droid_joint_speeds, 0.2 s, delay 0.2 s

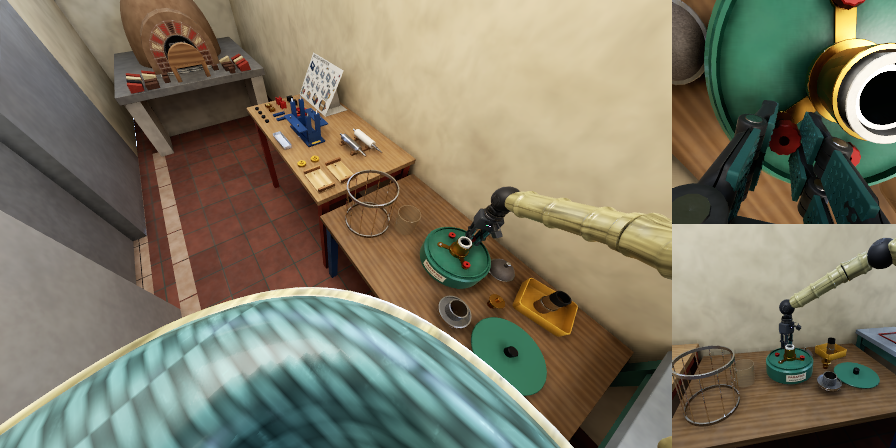R joints 92 14 52 68 -72 -57 -155, 879 -36 836, 0 0 -100, -39 92 0, 22. Torso joints 777. Base. Camera 107 49 1617, 46 40 -80, 66 -75 0

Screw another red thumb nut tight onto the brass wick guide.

[-0.04, -0.02, -0.01, -0.05, 0.00, 0.02, -0.02, 0.87, 0.000, 0.000, 0.000, 0.00]
